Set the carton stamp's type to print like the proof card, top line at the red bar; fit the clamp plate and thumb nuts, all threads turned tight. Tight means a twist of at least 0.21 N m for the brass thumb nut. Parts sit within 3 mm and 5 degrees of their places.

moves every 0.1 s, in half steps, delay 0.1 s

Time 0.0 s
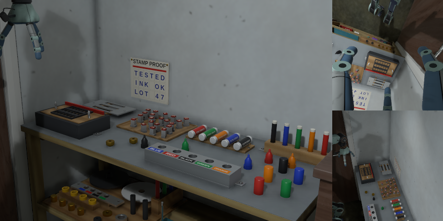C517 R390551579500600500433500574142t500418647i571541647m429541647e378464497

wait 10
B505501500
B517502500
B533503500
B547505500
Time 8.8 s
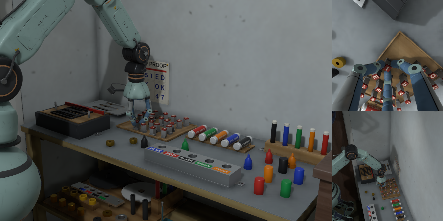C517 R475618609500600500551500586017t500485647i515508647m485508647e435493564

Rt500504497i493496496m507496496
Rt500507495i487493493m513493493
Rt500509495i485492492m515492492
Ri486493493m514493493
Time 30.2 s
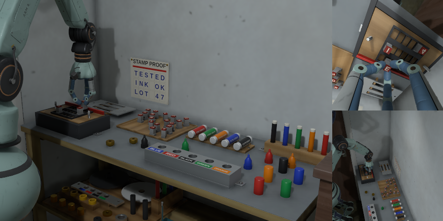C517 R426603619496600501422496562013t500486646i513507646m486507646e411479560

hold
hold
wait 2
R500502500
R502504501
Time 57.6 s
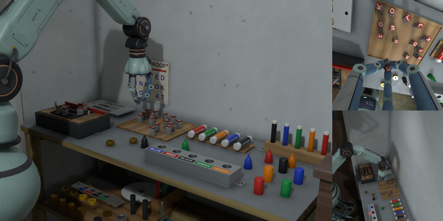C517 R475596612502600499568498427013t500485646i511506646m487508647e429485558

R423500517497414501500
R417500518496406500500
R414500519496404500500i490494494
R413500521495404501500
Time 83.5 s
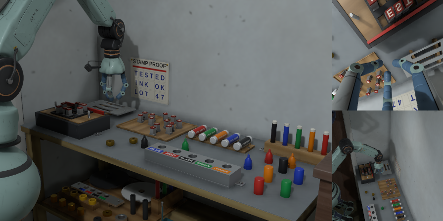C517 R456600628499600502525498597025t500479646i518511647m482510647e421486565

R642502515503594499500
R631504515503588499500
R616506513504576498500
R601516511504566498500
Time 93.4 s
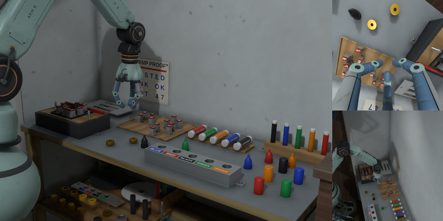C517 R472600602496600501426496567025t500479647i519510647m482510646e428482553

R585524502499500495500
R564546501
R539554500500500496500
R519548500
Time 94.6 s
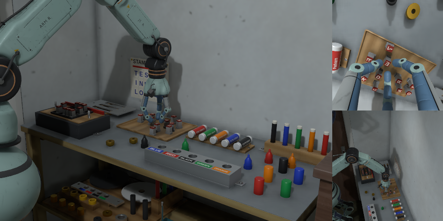C517 R493613602500600500425500567025t500479647i519510647m482510646e442495559

R500522500
R500516500
R500510500
hold
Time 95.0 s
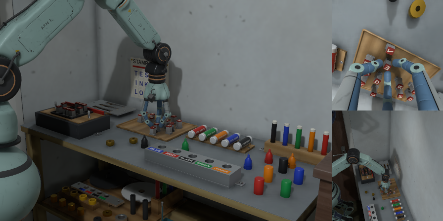C517 R493617602500600500425500566025t500479647i519510647m482510646e443497561

R500502500
Rt500505500i495498500m503498501
hold
Rt500506500i495497500m504498500
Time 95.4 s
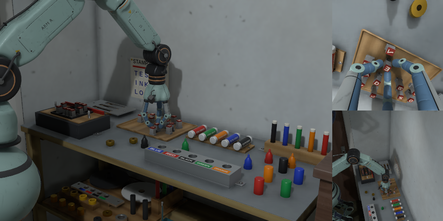C517 R493618602500600500425500566022t500482647i517510647m483510647e444498561

Rt500506500i495497500m505497500
Rt500503500i499499500m501499500
Rt500504498i494496497m506497497
Rt500508495i488493493m511494493
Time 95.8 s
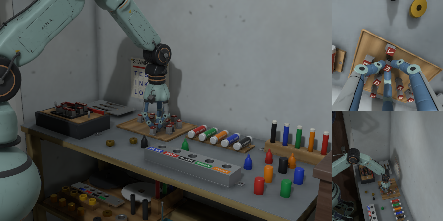C517 R493618602500600500425500566016t500485648i514508648m485508648e443498561

Rt500511494i485491491m515491491
Ri485492491m514492492
hold
Ri486493492
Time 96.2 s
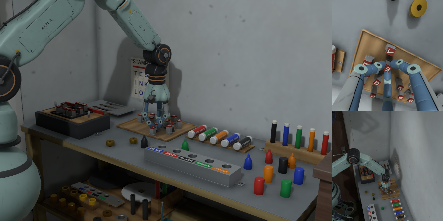C517 R493618602500600500425500566013t500487646i513507646m486507646e443498561

hold
hold
R493474503500508500500
R487444506500516500500
R476420509498528499500
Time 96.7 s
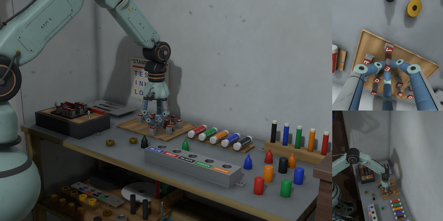C517 R492614603500600500428500569013t500487646i513507646m486507646e443497560

R466410510498538499500
R454428515500552500500
R445458518500562500500
R437482521500572500500
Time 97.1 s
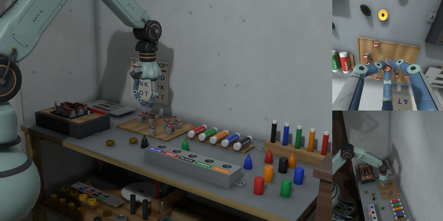C517 R484598605501600500454501589013t500487646i513507646m486507646e433487556

R428494523500582500500
R422500526500588500500
R418500528501594498500i486494492m514494493
R415500529501598498500
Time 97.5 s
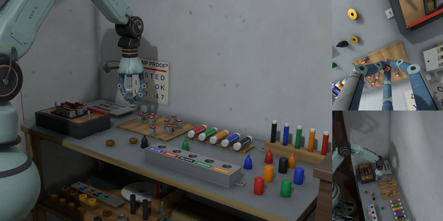C517 R468597610502600499514501599013t500487646i513507646m486507646e426482556

R414500528503600499500
R414500528503600499500
R414500528503600499500
R414500528501600498500
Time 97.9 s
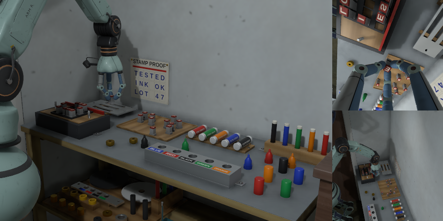C517 R449596617503600499577499563013t500487646i513507646m486508646e418480557

R416500527503596499500
R419500526503592499500
R423500524503588499500
R431500522503580499500
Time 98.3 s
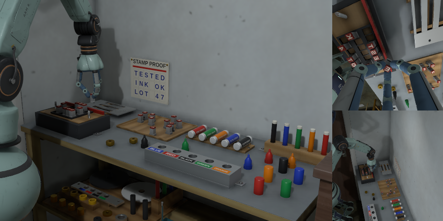C517 R431596622503600498600497499013t500487646i513507646m486508646e412479559

R439500520503572499500
R449500516501560498500
R460500513501548498500
R470502512503536499500
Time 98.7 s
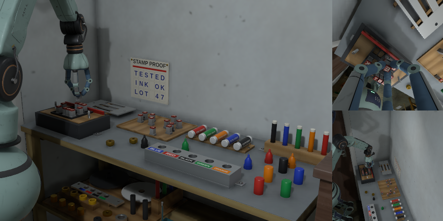C517 R419597626504600497587495451013t500487646i513507646m486508646e407479562

R480508507503524499500
R489518503
R497528501500504500500
R500528500t500509495i485494492
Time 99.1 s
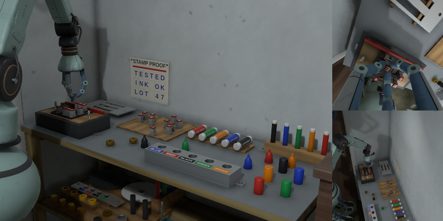C517 R415599628504600498578495438013t500487646i513507646m486508646e405480563

R502522501
R500512500
Rm515494492
R500500500
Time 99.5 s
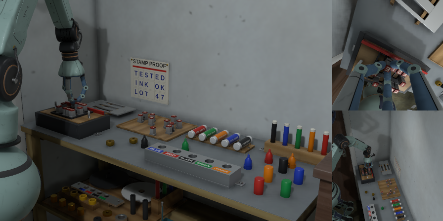C517 R415603628504600498578495438013t500487646i513508646m486508646e406481566

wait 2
R501502498499498502500
R501502498500496504500
R501504498
R500506500
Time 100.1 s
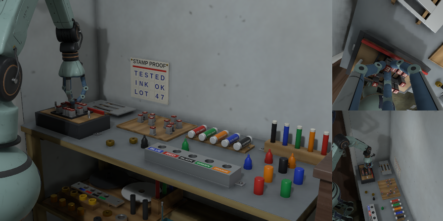C517 R415604627503600498579497439013t500487646i513508646m486508646e406482566

R500508500
R500508500
R500506500
R500506500
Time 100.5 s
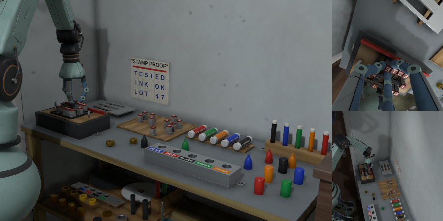C517 R415605627502600498579497439013t500487646i513508646m486508646e407482567

hold
hold
hold
Rt500504498i492497496m508497496
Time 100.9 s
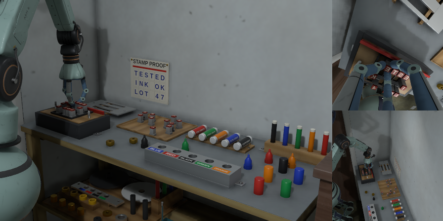C517 R415606627502600498579497439013t500487646i513508646m486508646e407483567

Rt500499500i499500500m501500500
Rt500498500i502501500m498501500
Rt500496500i503502500m497502500
Rt500496500i503502500m497502500
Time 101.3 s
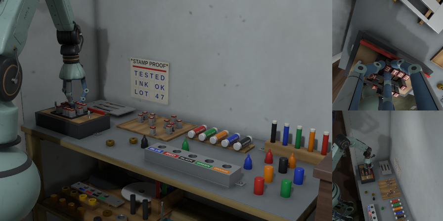C517 R415606627502600498579497439017t500485646i515509647m484509647e407483567

hold
Rt500497500i502501500
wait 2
Rt500499501
R500496500
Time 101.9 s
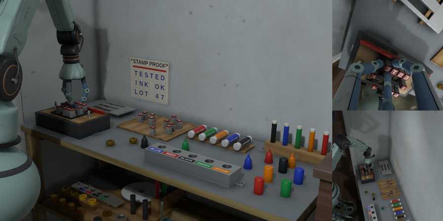C517 R415606627502600498579497439025t500480646i518511647m482510647e407483567

R500486500
R500476500
R503472499
R516478500500496500500
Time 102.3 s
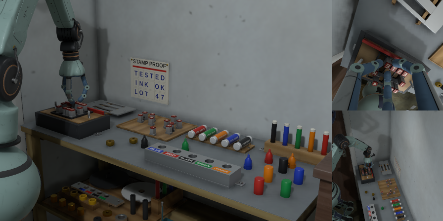C517 R415602627502600498579497439025t500479647i518511647m482510647e406481566

R538488502500488500500
R561496503500482500500
R581500504499478502500
R601500506499472502500
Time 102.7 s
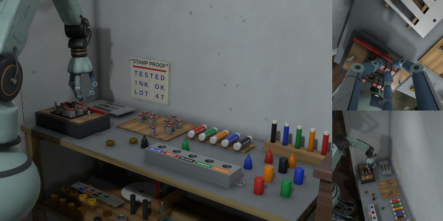C517 R425600628502600498585497447025t500479647i518511647m482510647e409481564

R615502506500468500500
R624502506502464501500
R628500504502462501500
R630500505500462500500
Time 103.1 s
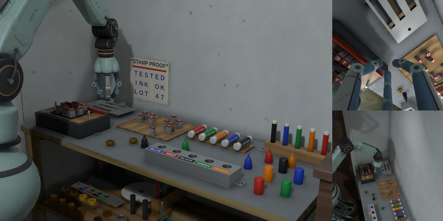C517 R450600629501600499595499470025t500479647i518511647m482510647e418486566

R624500506500464500500
R614504505500468500500
R605508504502470501500
R584524503503476499500
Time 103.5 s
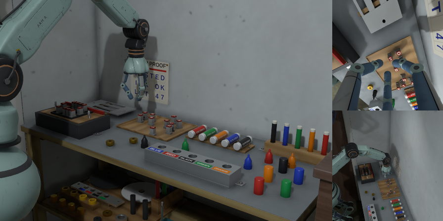C517 R476600630500600499600500495025t500479647i518511647m482510647e431495569

R561544503501482498500
R537554504501488498500
R516548500
R504534498
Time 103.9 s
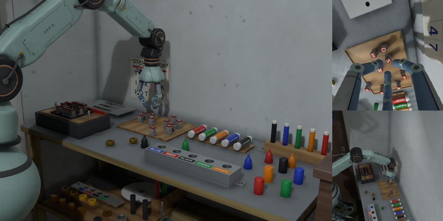C517 R488609631500600500600500508025t500479647i518511647m482510647e439505572

R500514500
hold
hold
hold
R500510500
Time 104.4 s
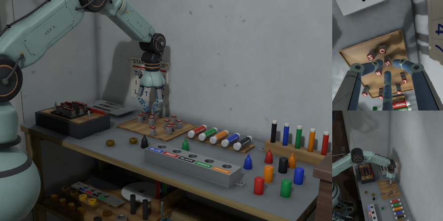C517 R489612631500600500600500507025t500479647i518511647m482510647e440507573

R500522500
R500524500
R500520500
R500514500
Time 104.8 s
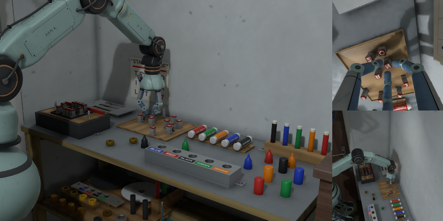C517 R489616631500600500600500507025t500479647i518511647m482510647e441509574

hold
R500502500
Rt500506500i496497500m505497500
hold
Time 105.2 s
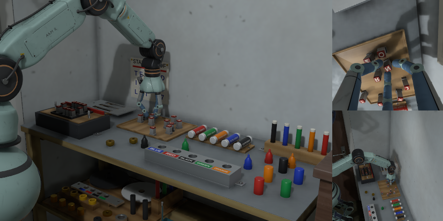C517 R489618631500600500600500507025t500479647i518511647m482510647e441510574

Rt500506500i495497500m505497500
Rt500501500i495497500m501499500
Rt500500499i495497500
Rt500505498i496498498m506496497
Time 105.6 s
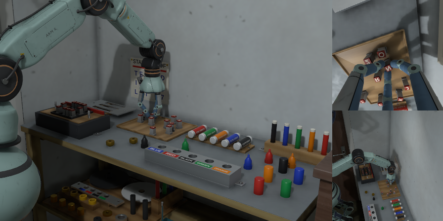C517 R489618631500600500600500507017t500484648i514508647m485509648e441509574

Rt500510496i492496495m511493494
Ri492496494m513493493
Rt500509496
Rm512492494
